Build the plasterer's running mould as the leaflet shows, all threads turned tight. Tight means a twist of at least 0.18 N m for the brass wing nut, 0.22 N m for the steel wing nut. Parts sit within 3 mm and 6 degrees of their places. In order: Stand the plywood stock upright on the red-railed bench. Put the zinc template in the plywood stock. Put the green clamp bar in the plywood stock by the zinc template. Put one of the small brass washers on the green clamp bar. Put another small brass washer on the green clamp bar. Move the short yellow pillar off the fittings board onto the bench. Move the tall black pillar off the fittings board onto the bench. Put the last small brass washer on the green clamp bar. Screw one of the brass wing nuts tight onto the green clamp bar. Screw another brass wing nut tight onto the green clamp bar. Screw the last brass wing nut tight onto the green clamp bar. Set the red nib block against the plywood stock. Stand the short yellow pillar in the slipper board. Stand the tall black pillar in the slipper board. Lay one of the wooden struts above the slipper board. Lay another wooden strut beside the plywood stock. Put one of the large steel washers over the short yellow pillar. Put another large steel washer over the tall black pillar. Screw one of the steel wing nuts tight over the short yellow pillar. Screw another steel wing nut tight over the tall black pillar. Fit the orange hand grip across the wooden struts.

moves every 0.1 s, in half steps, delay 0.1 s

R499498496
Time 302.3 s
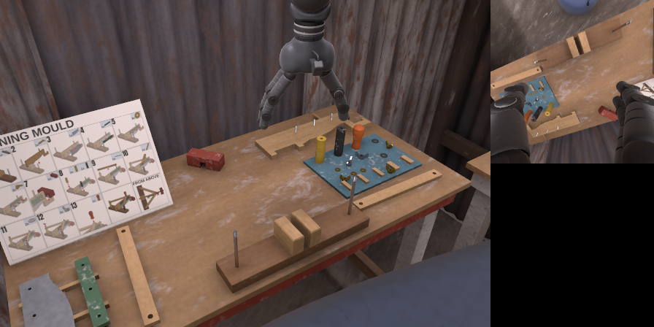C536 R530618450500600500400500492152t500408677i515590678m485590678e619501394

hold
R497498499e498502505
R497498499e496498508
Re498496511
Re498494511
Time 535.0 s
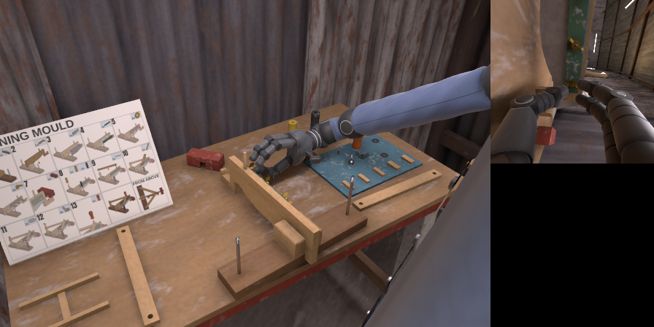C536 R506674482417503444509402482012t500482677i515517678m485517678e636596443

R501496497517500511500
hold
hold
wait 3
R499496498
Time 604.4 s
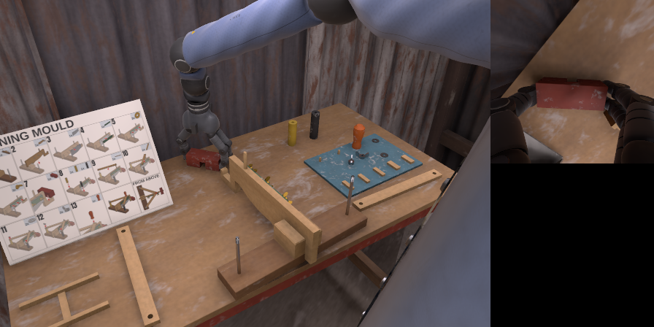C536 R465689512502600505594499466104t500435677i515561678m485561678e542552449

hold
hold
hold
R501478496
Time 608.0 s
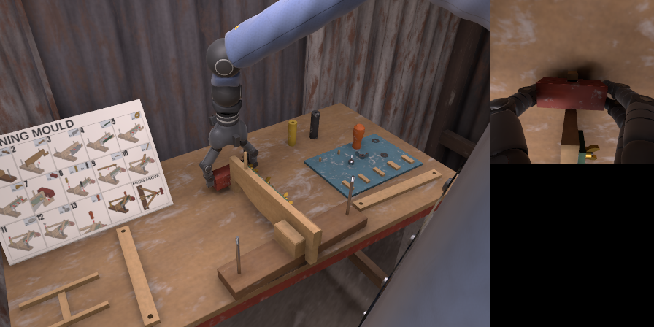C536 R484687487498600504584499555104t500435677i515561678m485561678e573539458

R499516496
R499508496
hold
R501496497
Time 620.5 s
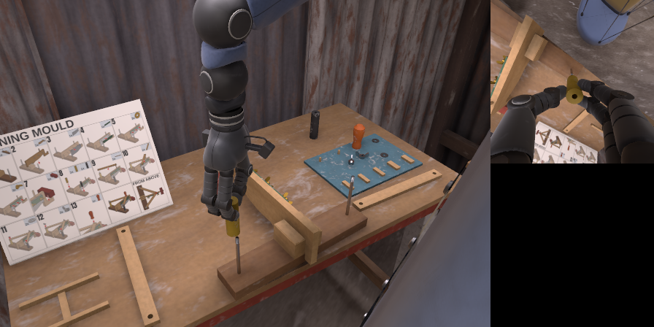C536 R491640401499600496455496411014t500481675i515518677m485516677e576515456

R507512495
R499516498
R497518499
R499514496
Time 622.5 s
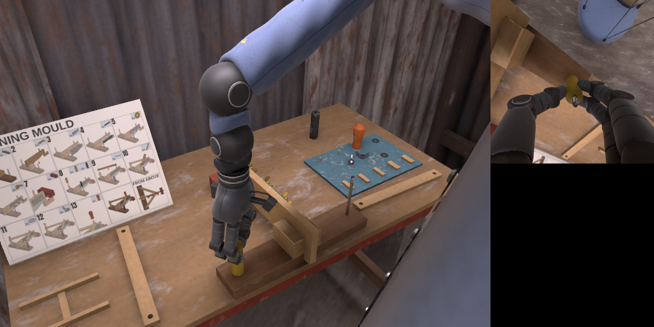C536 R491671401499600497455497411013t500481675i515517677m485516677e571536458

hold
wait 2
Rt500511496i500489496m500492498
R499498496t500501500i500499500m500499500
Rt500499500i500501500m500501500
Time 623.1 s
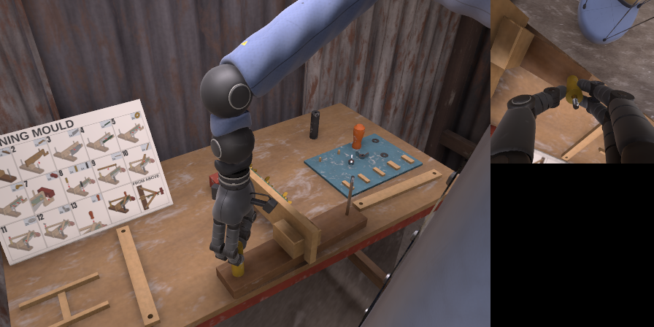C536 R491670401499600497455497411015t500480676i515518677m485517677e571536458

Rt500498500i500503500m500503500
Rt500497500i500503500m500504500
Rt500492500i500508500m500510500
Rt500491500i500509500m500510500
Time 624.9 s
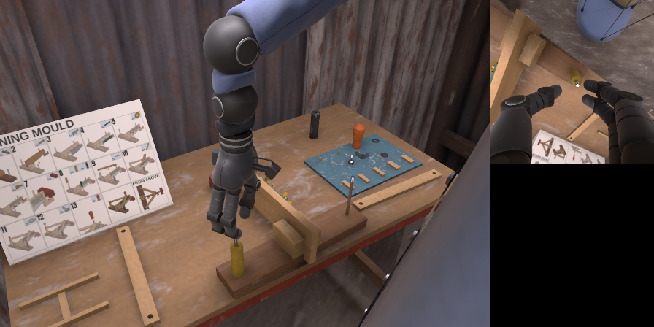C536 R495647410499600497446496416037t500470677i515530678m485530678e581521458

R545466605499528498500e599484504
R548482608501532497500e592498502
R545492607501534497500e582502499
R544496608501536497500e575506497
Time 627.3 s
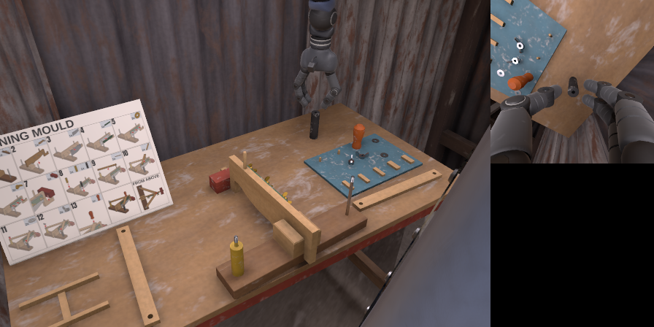C536 R554661546500600499414501550037t500470677i515530678m485530678e610537459

R503516514
hold
hold
hold
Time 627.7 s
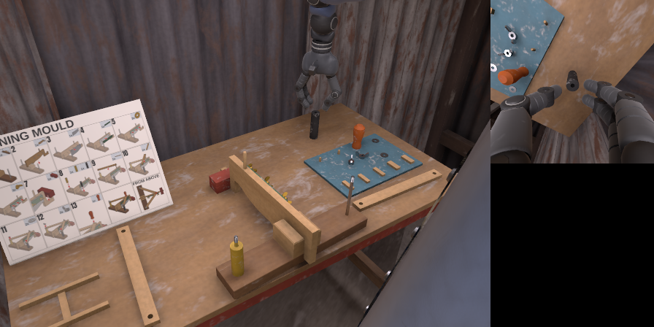C536 R555663549501600500414500551037t500470677i515530678m485530678e609539460

hold
R500520494
R502538493499500498500
R502540493
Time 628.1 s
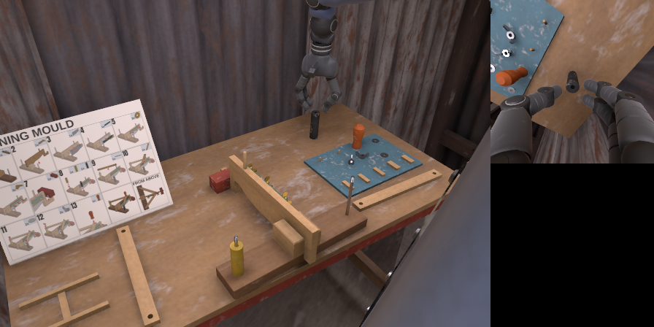C536 R555669548501600500414501550037t500470677i515530678m485530678e608542460

R499530496
R499524496e475522500
R501522496
R501512496
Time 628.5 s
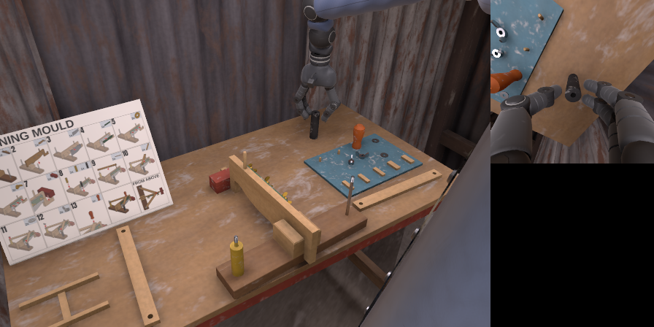C536 R555675548502600500414501550037t500470677i515530678m485530678e605545460

R501502496t500505500i500497501m500496500
Ri500496501m500495500
Rt500506500i500496500m500495500
Rt500505500i500494500m500495500
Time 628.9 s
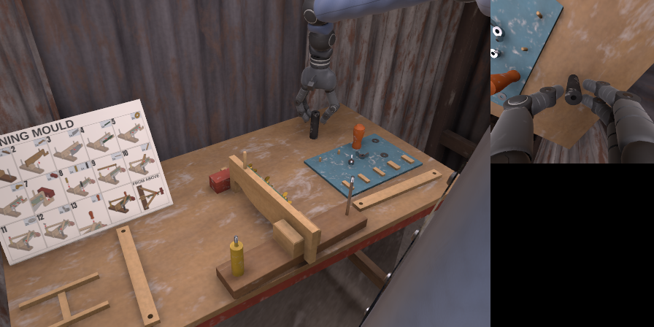C536 R555676548501600500414501550027t500475677i515526678m485525678e605546460

Rt500505500i500494500m500495500
Rt500505500i500495500m500495500
Rt500505500i500494500m500495500
Rt500501500i500499500m500499500
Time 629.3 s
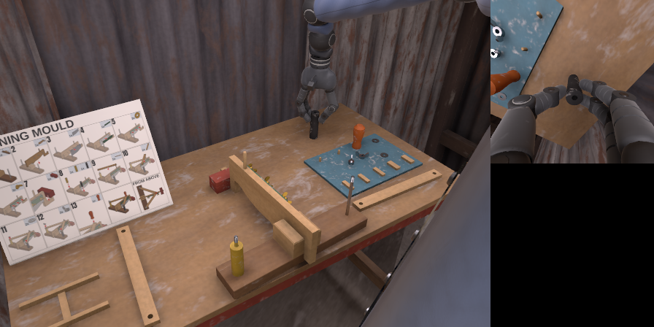C536 R555675548501600500414501550019t500479677i515521679m485521679e605546460

Rt500510496i500492497m500493497
Rt500520491i500485494m500486494
Rt500526487i500480491m500480492
Rm500482493
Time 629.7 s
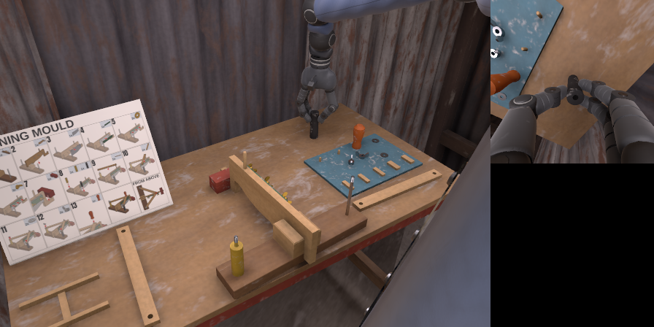C536 R555676548501600500414501550014t500482676i515520678m485518677e605546460

Ri500479491
Rt500523489
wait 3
R501494496
hold
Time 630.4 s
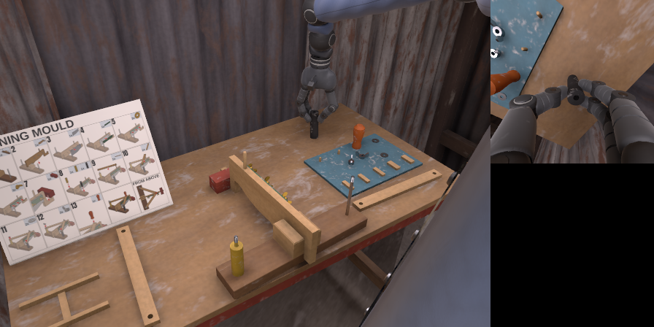C536 R555675548501600500414501550014t500483675i515520678m485518677e606546460

hold
R501496496
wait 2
R501474496
R501450496
R501428496
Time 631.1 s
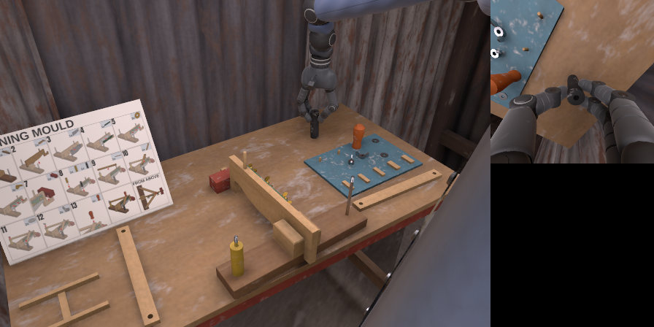C536 R555671548501600500414501550014t500483675i515520678m485518677e608543460

R499420492
R500424475500494500500
R503434454500488500500e540460495
R505442422498482501500e564458489
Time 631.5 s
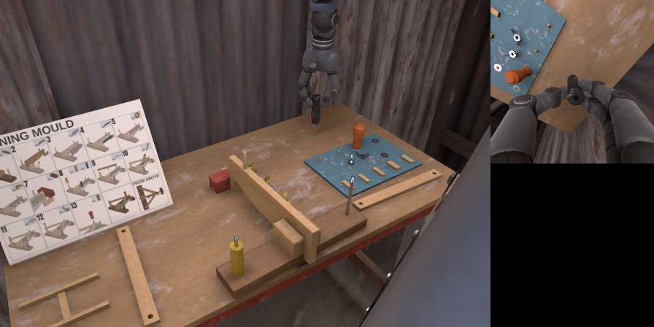C536 R556656543501600501411501547014t500483675i515520678m485518677e617533458

R506446396496476501500e583464482
R509452380496470501500e588474478
R506452377497468503500e581476476
R506460375497466503500e574480475
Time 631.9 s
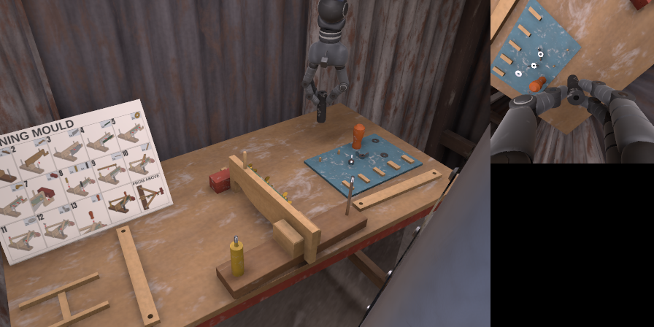C536 R557645520499600501404499527014t500483675i515520678m485518677e637525453

R506462377496464501500
R506462375496462501500
R504464378497464503500
R506468375495464504500e555494475
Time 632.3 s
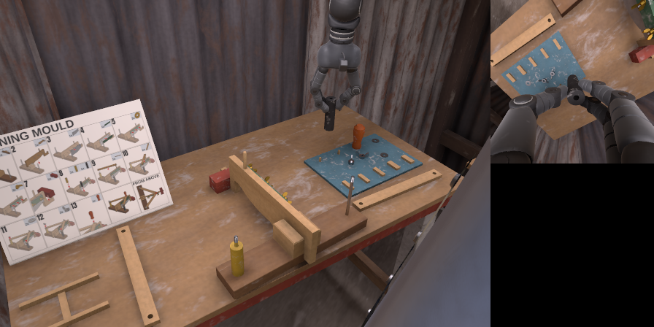C536 R558638498498600500400498504014t500483675i515520678m485518677e653523447

R508468375494464502500
R507470373496466501500
R505476373497468503500
R506482375497472503500e542506479
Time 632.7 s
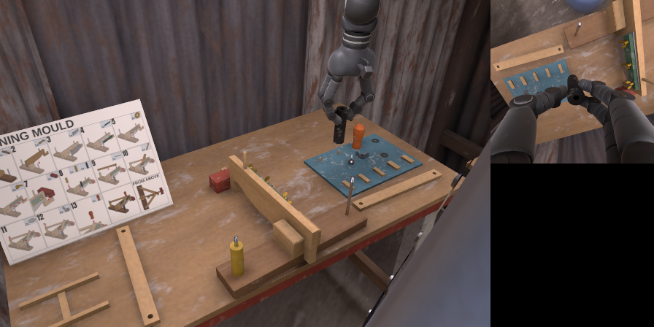C536 R559632468496600499403495476014t500483675i515520678m485518677e664522441

R507492385496476501500e528500484
R504508414498484501500
R500522445
R499516473
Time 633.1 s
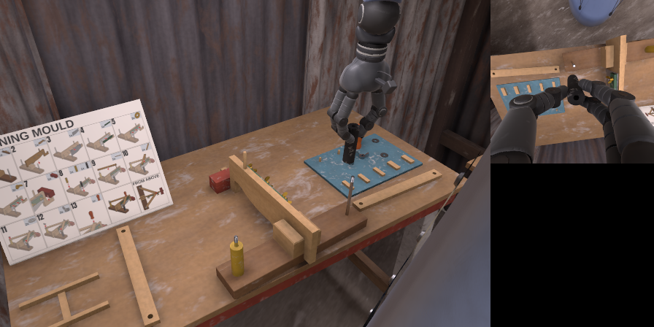C536 R560632451495600499407495465014t500483675i515520678m485518677e668523439

Ri500478491
R499498496498498501500
hold
hold
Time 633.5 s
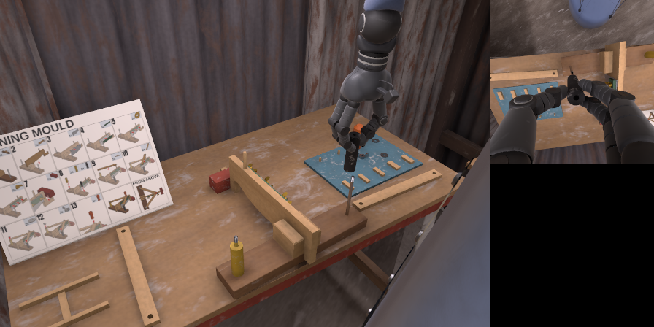C536 R560634449495600497407494464014t500483675i515520678m485518677e668523439

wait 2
R499498498
hold
R499498498
hold
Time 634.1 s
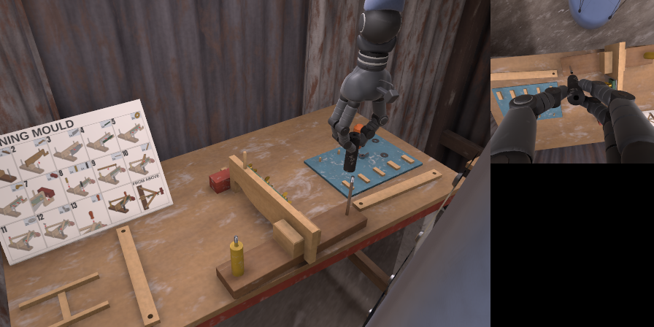C536 R560634449495600497407494464014t500483675i515520678m485518677e668523439

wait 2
R506496481499502498500
R514496468499504498500
R510498475
R502500493
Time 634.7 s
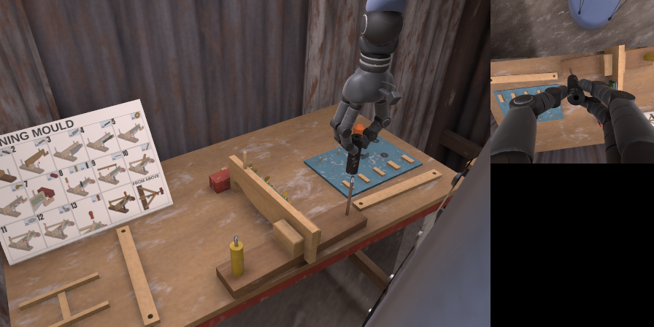C536 R562634445495600497406495466014t500483675i515520678m485518677e670524438

R498506501
R497514499
R499518498
R499516496
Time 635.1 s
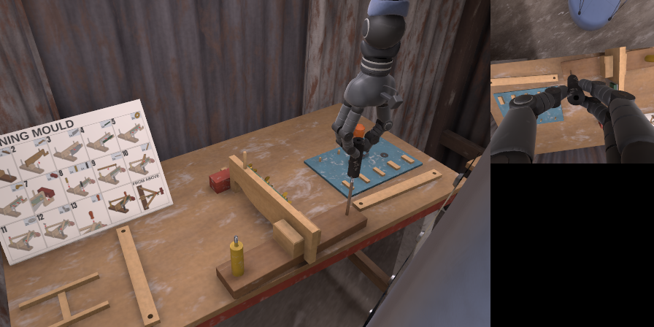C536 R562638446496600497406495465014t500483675i515520678m485518677e669525439

R501508496
hold
hold
hold
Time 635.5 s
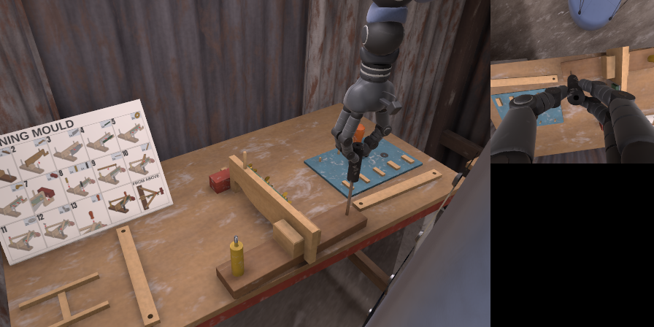C536 R562639445496600497406495466014t500483675i515520678m485518677e669526439

R499514498t500522490i500477490m500483494
R499534498
R499548498e498514505
R499554496e496514506
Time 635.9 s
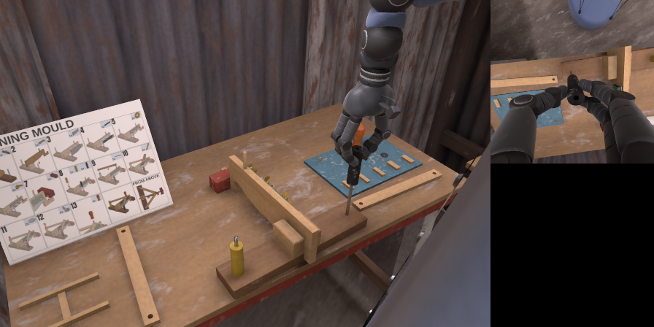C536 R562644446496600497406495466013t500482676i515519678m485518677e667528440

R499556496
R501560496
R501556497
R501552497
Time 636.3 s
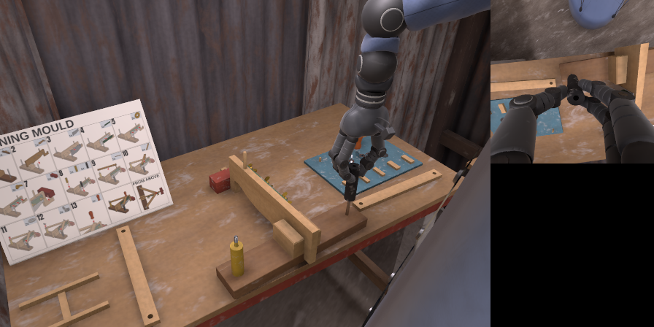C536 R562657446496600496406495465013t500482676i515519678m485517677e665532442

R499544498
R499534498e499510503
R499522498
R499514498
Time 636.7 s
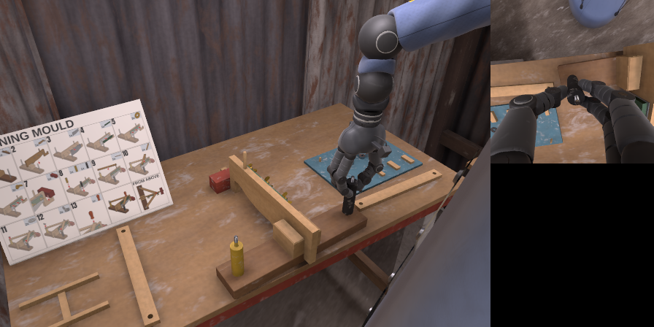C536 R562667446496600497406495465013t500483676i515520678m485517677e663535443

R499506498
hold
hold
Rt500517493i500483493m500488495
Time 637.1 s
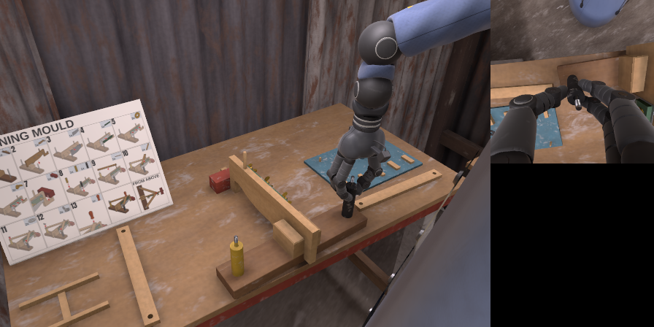C536 R562668446496600497406495465014t500482676i515520678m485518677e662535443

Rt500506498i500494498m500496499
Rt500499500i500501500m500501500
Rt500498500i500502500m500502500
Rt500497500i500502500m500503500
Rt500496500i500503500m500504500
Rt500490500i500508500m500510500
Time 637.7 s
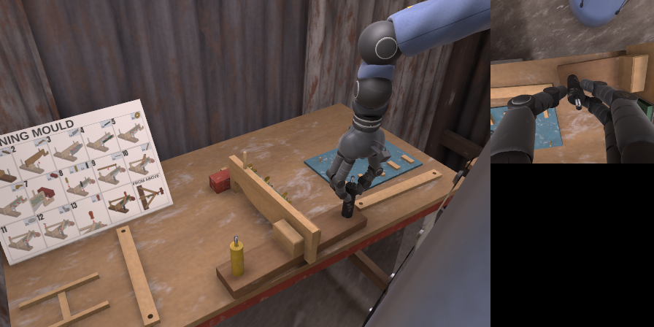C536 R562669446496600497406495465023t500478676i515524678m485522678e662535443

Ri500509499
Ri500504500
Rm500502500
Rt500499501
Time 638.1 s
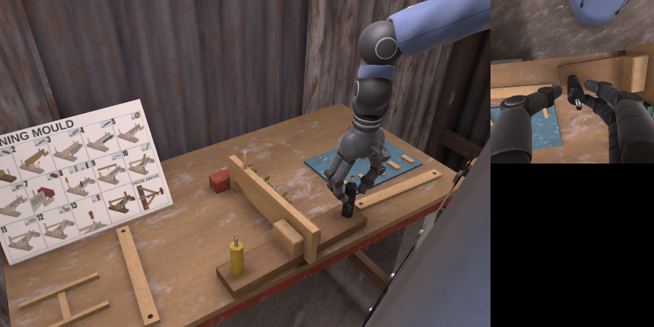C536 R562668446496600497406495465038t500469677i515530678m485530678e662535443

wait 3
R499478496
R499456496
R499440496
R501430497500498500500t500497500i500503500m500503501
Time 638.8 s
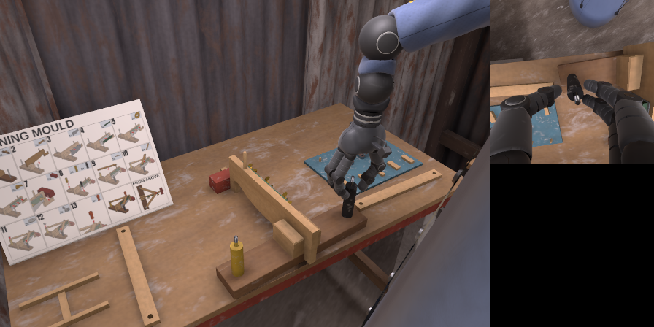C536 R562663445495600497406495465038t500469677i515530678m485530678e665533442

R504424501502490499500e523474486
R513426506502478499500e526474483
R536450524502464499500m500501500e538488474
R562478540502452499500e555504464
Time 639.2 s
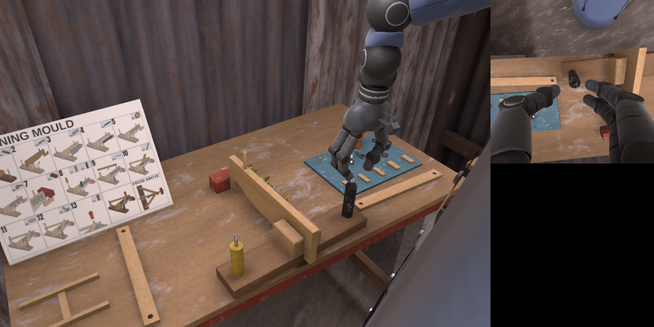C536 R566647448496600498413495451043t500467677i515533678m485532678e671529438

R576508548504442499500
R576528548504434499500
R571538547506430498500
R569540546506428498500
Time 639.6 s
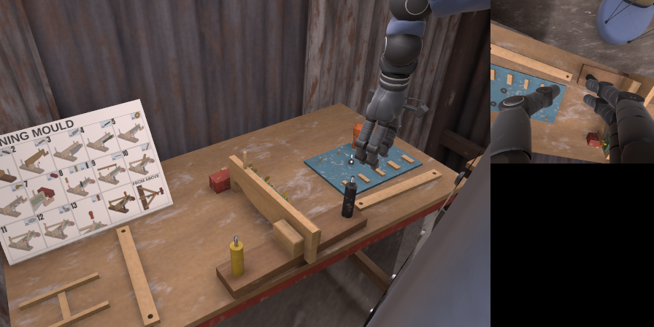C536 R582652459497600498445496416043t500466677i515533678m485532678e682533431

R567544542506428498500e528514478
R569548542506426498500
R568550544506428498500
R570554544504428499500
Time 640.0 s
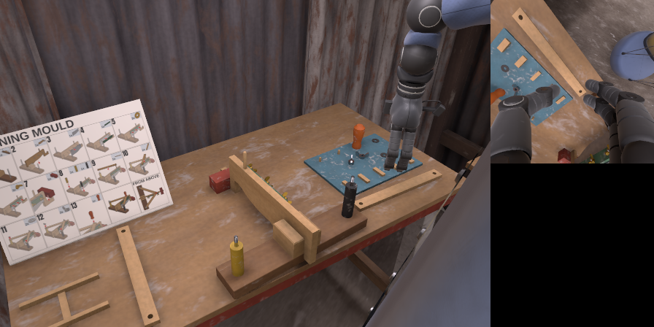C536 R596662468499600498490498400043t500466677i515533678m485532678e688536426

R566558543504432499500
R562564540504440499500
R551562531504454499500
R532552519504472499500
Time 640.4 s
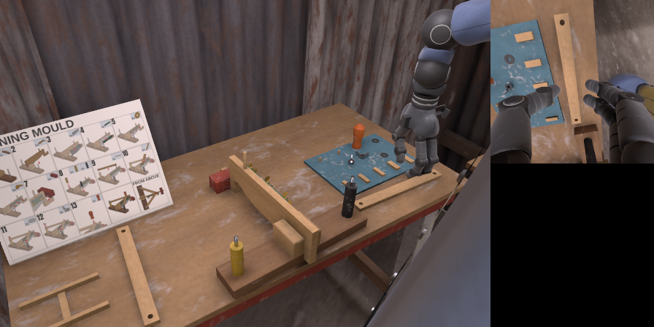C536 R611677478500600499540499408043t500466677i515533678m485532678e690540425

R513532506504486501500
R502512499
hold
hold
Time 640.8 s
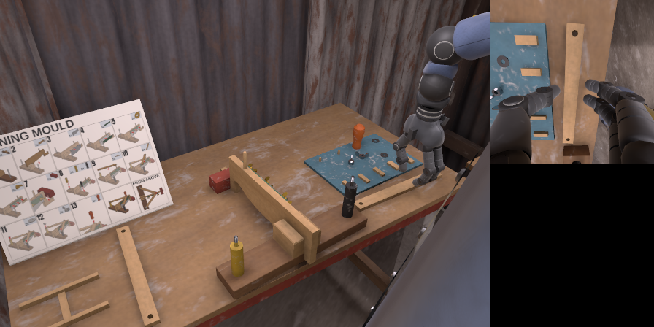C536 R613682479500600500546500411043t500466677i515533678m485532678e689541425

hold
R503524501498500501500
R508548504
R505548502
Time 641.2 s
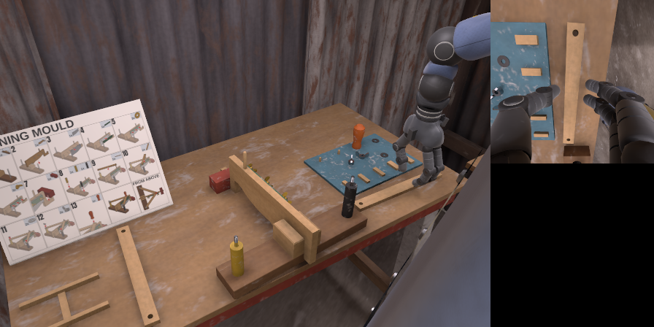C536 R614687480500600499546499411043t500466677i515533678m485532678e687542427

R499530498e490516508
R499512496e495512504
Rt500499500e498510501
R501506496
